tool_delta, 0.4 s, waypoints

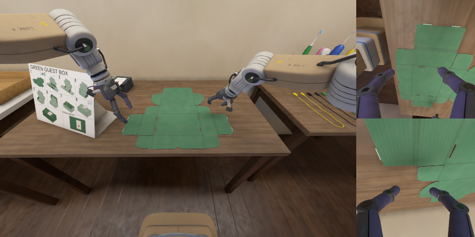R 214 401 532, -12 84 53, -99 -14 0, 58, tips 0 -39 146, 0 35 146. L -220 341 385, 27 96 -4, -11 7 99, 86, tips 0 53 146, 0 -50 147. Base. Head 0 44. Camera 484, 0 70 72, 100 0 0

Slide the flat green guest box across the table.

R490496508499496500488t500503500i500501500 L496555519484481442504t500501500i500497499
